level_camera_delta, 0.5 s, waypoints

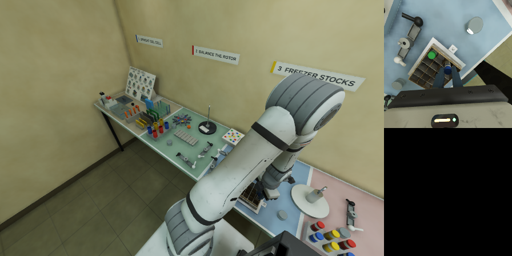R 335 717 304, -1 100 0, 11 0 -99, 17. Base. Camera 1580, 0 67 74, 100 0 0

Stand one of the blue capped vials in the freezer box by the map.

R500521501501500500495 B500500500
